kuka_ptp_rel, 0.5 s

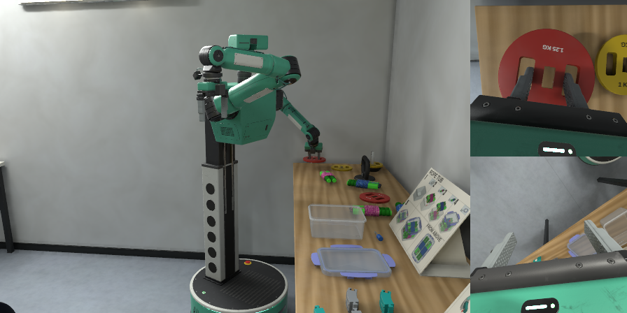R joints 114 -6 76 108 -118 -97 -107, 347 -582 515, 0 0 -100, 0 100 0, 110. L joints 88 124 -132 118 36 -66 -55, 116 700 76, -15 47 -87, 96 29 0, 48. Torso joints 761. Base. Camera 1257 -1626 692, -60 77 -23, 79 61 -2

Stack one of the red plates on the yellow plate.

R: PTP_REL {A1 -0.03, A2 -0.03, A3 0.04, A4 0.09, A5 0.04, A6 0.06, A7 -0.03}
L: PTP_REL {A1 -0.06, A2 -4.08, A3 15.90, A4 -3.05, A5 13.18, A6 -10.42, A7 -7.55}
L: GRIP(33.8)
